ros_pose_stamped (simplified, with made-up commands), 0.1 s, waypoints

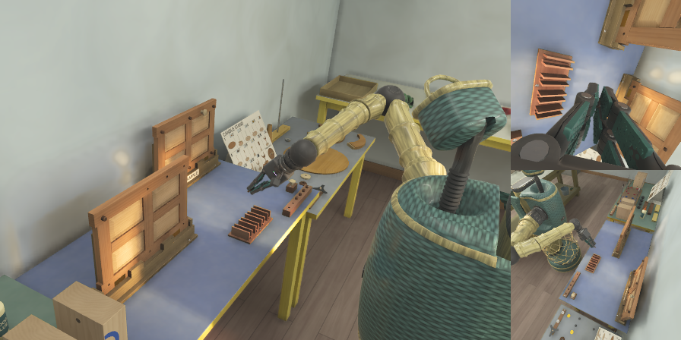R 641 -197 221, 66 -1 -75, 75 0 66, 6. Base. Camera 88 1049 995, 36 -81 -46, -89 -45 8
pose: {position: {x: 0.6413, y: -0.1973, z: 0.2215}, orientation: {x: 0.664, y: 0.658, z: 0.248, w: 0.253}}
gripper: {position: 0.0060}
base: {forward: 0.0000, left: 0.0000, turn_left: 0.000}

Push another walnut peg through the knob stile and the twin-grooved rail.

pose: {position: {x: 0.6580, y: -0.1245, z: 0.2415}, orientation: {x: 0.638, y: 0.635, z: 0.306, w: 0.310}}
gripper: {position: 0.0000}
base: {forward: -0.0006, left: 0.0000, turn_left: 0.000}
